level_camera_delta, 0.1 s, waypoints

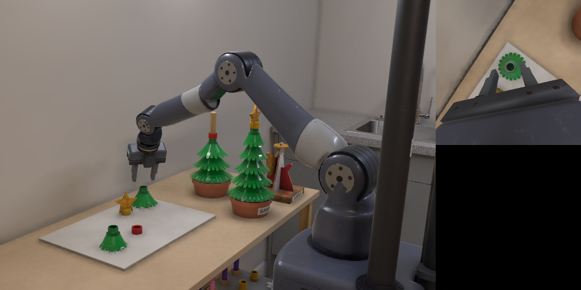R -218 485 1518, -16 89 42, 93 0 36, 48. Base. Camera 588, 1 24 97, 100 -3 0

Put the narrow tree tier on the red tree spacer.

R501511502 B500500500
